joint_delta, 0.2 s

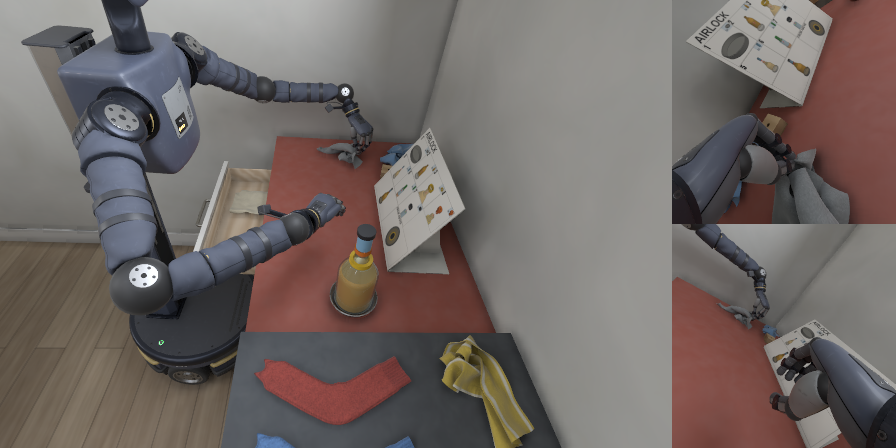R joints 48 60 -67 108 113 -23 -50, 512 -123 912, 23 45 -86, 40 77 51, 26, tips 15 26 124, 21 67 126, 4 67 125, -13 68 121, -28 70 110. L joints 44 42 -28 58 82 -66 -56, 639 380 832, 6 -6 -100, -70 71 -9, 0, tips 15 -40 125, 22 -50 126, 4 -50 126, -13 -47 122, -28 -49 110. Torso joints 689. Base. Camera 492 -847 1572, 5 73 -69, 100 1 8

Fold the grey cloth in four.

Rt500500500i500500500m500501500r500500500l500499500 L500502501504500497504500t501483493i498511495m500505497r500500500l500500500 B500500500
